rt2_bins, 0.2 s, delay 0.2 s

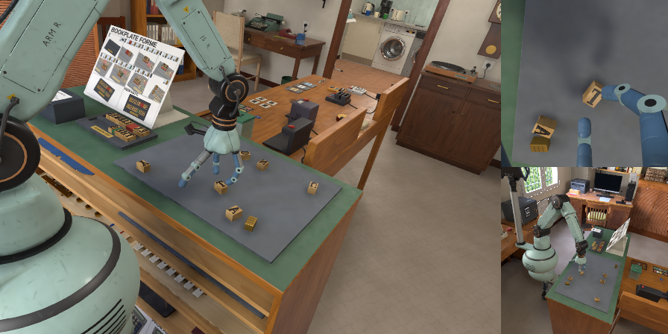R -144 -438 922, 0 0 -100, -21 -98 0, 101, tips 0 -111 126, 27 16 146, -28 16 147. Base. Camera -586 164 1412, 43 -74 -51, -81 -57 14

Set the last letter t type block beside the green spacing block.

0 128 128 119 128 128 128 74 128 128 128 128 128 128 128 128 128 128 128 128
